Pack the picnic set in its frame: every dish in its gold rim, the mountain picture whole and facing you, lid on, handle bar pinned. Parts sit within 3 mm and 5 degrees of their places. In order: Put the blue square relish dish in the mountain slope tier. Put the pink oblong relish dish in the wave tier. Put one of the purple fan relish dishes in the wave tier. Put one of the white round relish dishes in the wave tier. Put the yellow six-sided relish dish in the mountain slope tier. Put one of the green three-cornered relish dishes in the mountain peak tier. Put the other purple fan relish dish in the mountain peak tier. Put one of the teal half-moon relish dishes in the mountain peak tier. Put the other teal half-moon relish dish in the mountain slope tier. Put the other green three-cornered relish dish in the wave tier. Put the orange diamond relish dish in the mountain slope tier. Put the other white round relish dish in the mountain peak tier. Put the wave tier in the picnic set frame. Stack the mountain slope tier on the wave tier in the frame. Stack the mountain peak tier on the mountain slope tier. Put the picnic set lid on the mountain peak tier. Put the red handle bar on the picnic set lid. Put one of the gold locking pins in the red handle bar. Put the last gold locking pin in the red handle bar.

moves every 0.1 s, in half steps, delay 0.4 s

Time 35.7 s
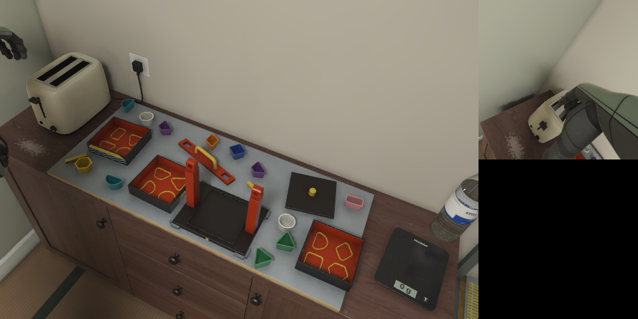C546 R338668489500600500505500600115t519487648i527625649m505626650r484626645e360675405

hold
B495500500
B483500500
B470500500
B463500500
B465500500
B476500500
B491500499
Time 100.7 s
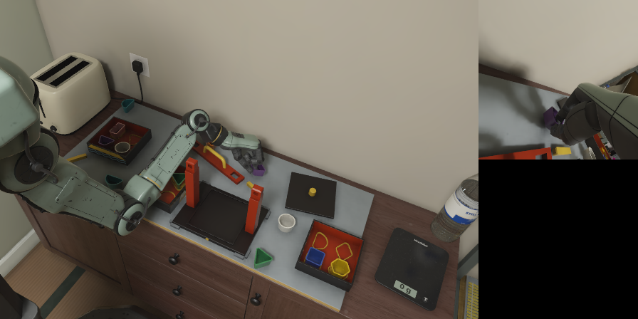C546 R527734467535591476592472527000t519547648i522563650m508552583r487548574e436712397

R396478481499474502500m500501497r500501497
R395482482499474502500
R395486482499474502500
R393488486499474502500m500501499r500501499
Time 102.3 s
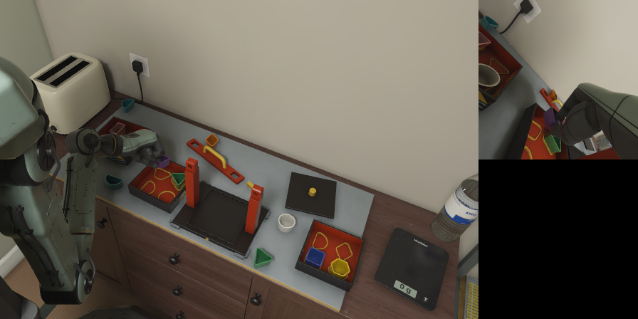C546 R450726456542591502556472578000t519547648i522563650m508554576r487551567e415720352

R500516500501500498500
R500534500505500496500
R498542499
R498540499
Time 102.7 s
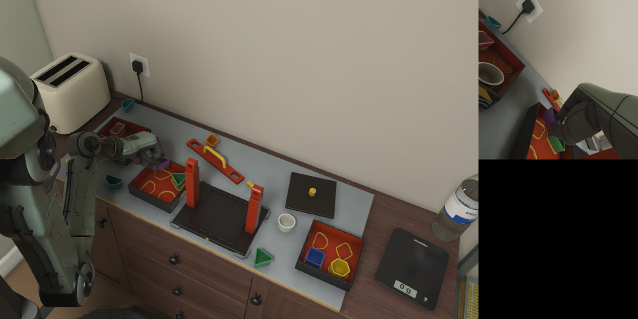C546 R450726456542591503556472578000t519547648i522563650m508554576r487551567e415720352

R500530500
R502520501
R500510500
hold
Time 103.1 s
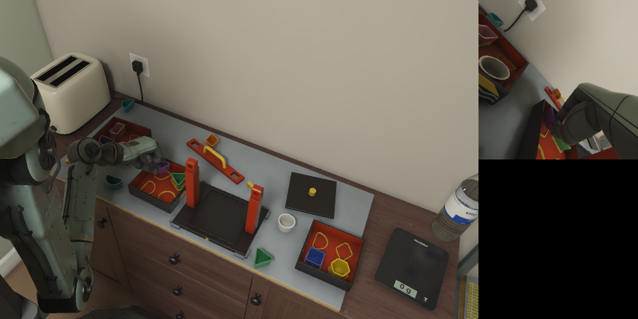C546 R450733456543590504555469577000t519547648i522563650m508554576r487551567e416720346

hold
hold
hold
hold
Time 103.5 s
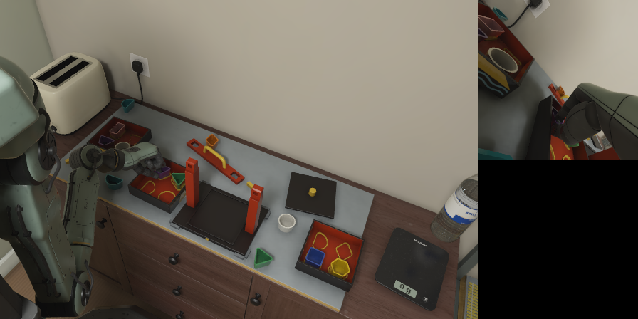C546 R450737456544590505555469577000t519547648i522563650m508554576r487551567e416719346

R501500498
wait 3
Rt502507498i501493498
Rt500499500i500499500
Ri500501500
R500502500t500499500
Rt500499500
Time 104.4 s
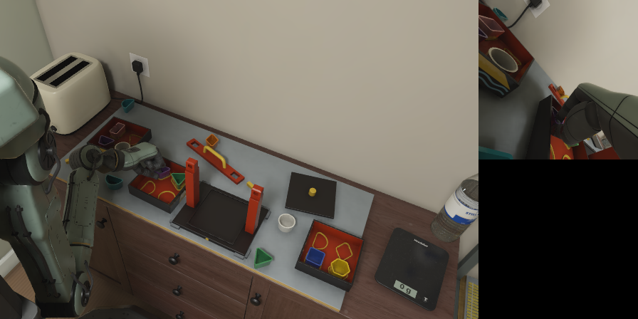C546 R450737456543590505555469577000t519547648i522564651m508554576r487551567e416719345

Ri500501500
Rt500495500i499505499m500500501r500500501
Rt501492500i499510499m500500502r500498506
Rt501492500i499510500m500498508r500499506
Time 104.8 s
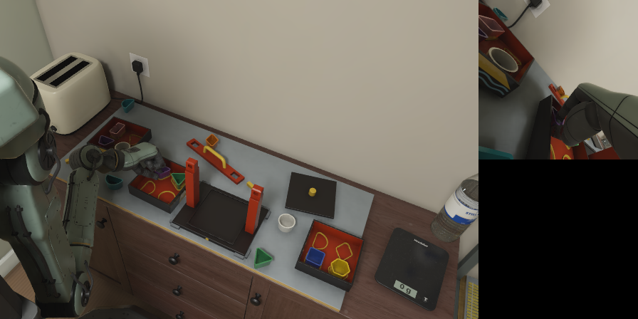C546 R450737456543590505555469577000t519545649i522565651m508554576r487551567e416719345

Rm500496508r500499506
Rt500498500m500499508r500499506
Rm500501505r500499505
R500488500m500502504r500499504
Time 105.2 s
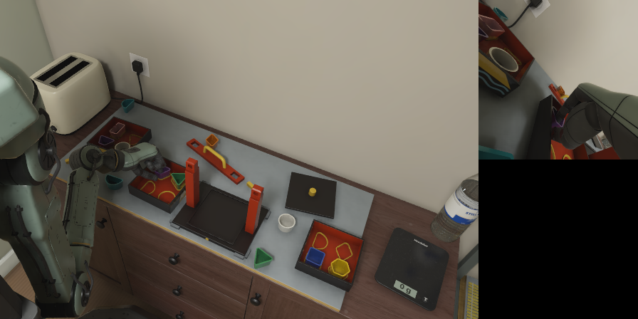C546 R450737456543590505555469577006t519538649i521574650m508554579r487550572e416719345

R500470500m500500503
R489456496
R471444491498498499500
R446452481497494501500
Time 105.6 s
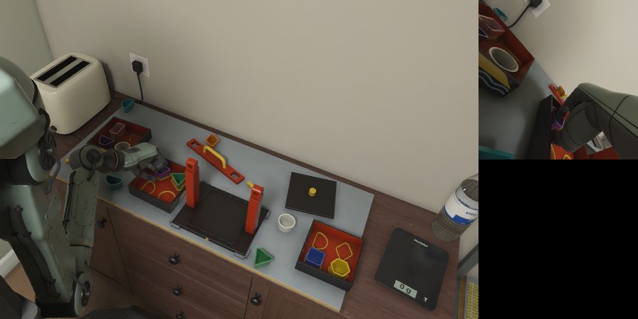C546 R450736456543590505555469577009t519536649i521576650m508553587r487549578e416719345

R424474471498492503500
R413492467497490501500
R408498467497490501500
R411508466496490503500
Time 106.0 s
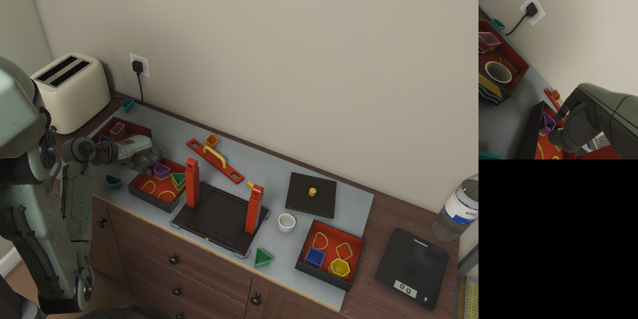C546 R443726454543590505554470579009t519536649i521576650m508552589r487548579e417720348

R415518468495492504500
R430528474496494503500
R459538486496496503500
R487536495
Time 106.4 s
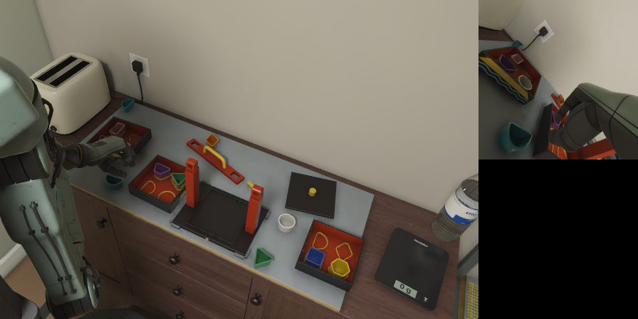C546 R424725447543590507548471583009t519536649i521576650m508552589r487548579e423719346

R498520499
R500506500
hold
hold
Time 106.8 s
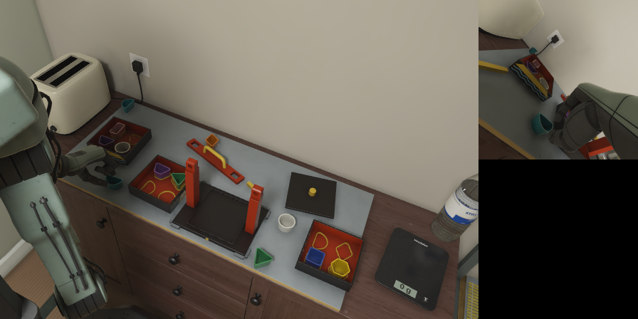C546 R415732443542591507546473585009t519536649i521576650m508552589r487548579e426719345

R499514502502498501500t500503500i500496500
R499526502t500505500i500494500
R500528500t500505500i500494500
R500522500t500505500i501493500
R500516500t500505500i501494500
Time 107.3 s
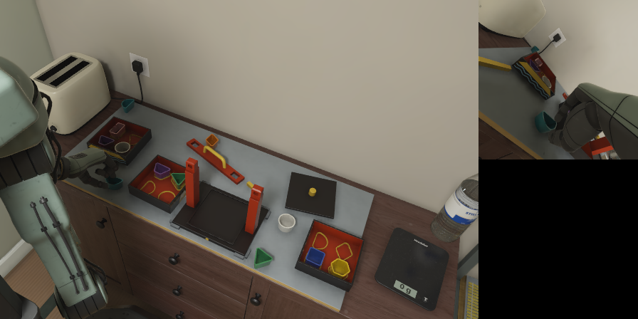C546 R414733443541591507546473585009t519536649i521576650m508552589r487548579e426719344

R500508500t500505500i501493500
Rt500505500
Rt500505500
Rt500503499i500495499
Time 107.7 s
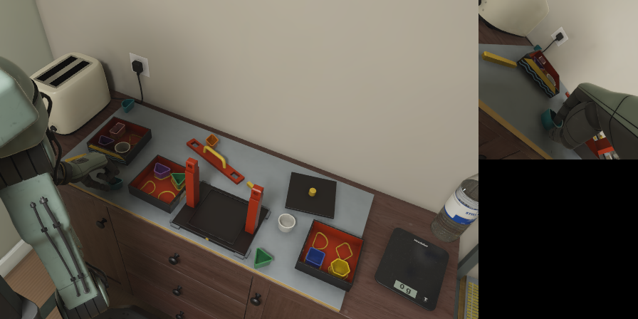C546 R414738443541591508545473585000t520542649i522568651m508552589r487548579e428718343

Rt501507497i502490497m500500498r500500498
R500498500t502511496i503485495m500500496r500500496
R500482500t502513495
R503464506500496500500t502514495i501490496m500500496r500500496
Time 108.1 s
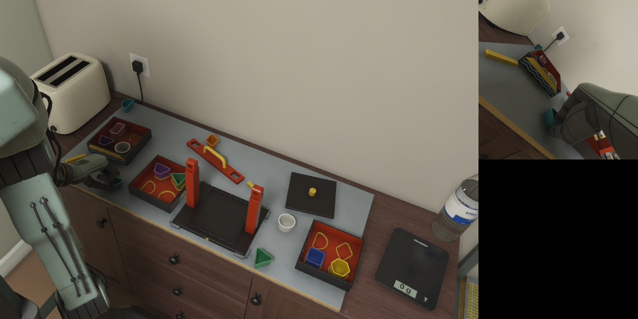C546 R414739443541591508545473585000t519546649i522565651m508552589r487548579e428718343

R516448529500486500500t502514495m500500496r500500497
R529440551499478502500i501492497m500500496r500500497
R537448557497472501500i501493497m500500496r500501497
R538462556497470501500
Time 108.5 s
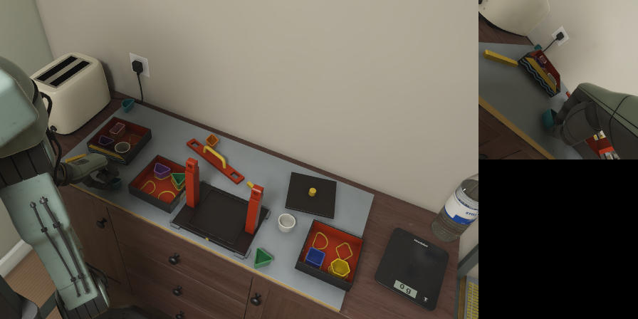C546 R414736443541591508545473585000t519545649i524560650m508552585r487548576e427718343

R537472548499468502500t504515495m500500496r500501497
R537478541502466501500
R535482531502464501500m500501497r500501497
R534484521500464500500
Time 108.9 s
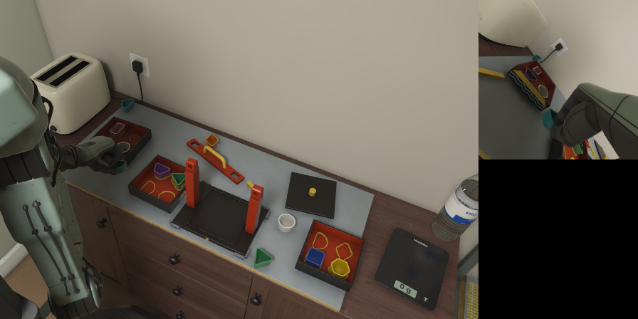C546 R421725454538592513529475592000t518544649i523559649m508552580r487549572e420719347

R533488511500464500500
R530492503502464501500i501494497m500501499r500501499
R530494496502464501500
R528496486503464499500
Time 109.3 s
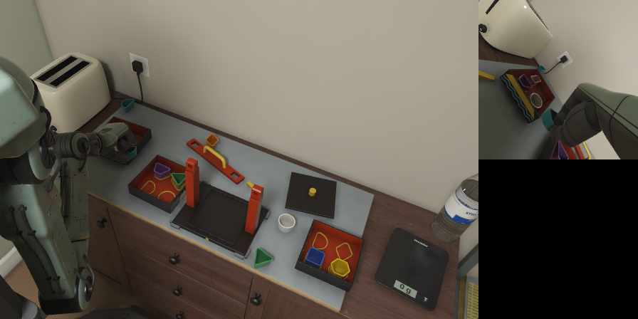C546 R427721462533592520508476597000t519544649i523559649m508552577r487550569e416720348

R527498481503464499500
R525498475502464501500
R526498471500464500500
R527500465500464500500
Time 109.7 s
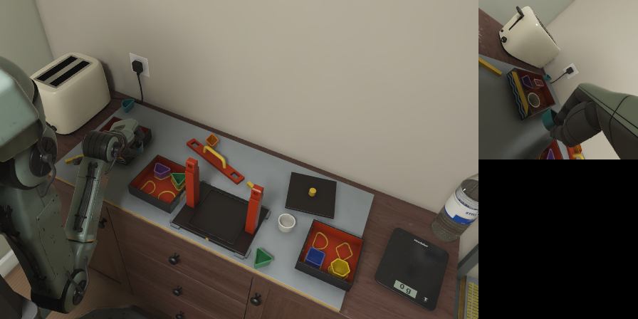C546 R435719463526592529478476595000t519544649i523559649m508554575r487551567e411720350

R527502460500462500500
R527502456499462502500t505516495
R527504456499462502500
R525512455499464502500
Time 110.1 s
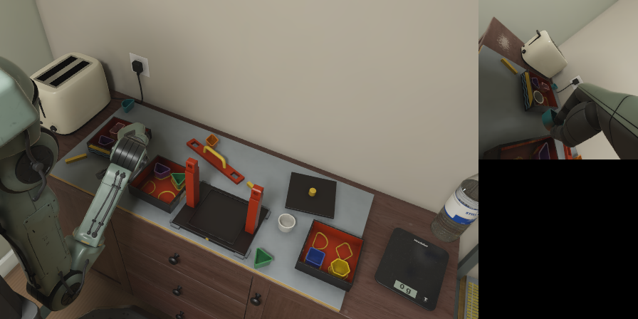C546 R440719457517591537453474585000t519544649i523559649m508554575r487551567e409720354

R523520455499466502500
R516530468497476501500
R509538484497486501500
R501528494
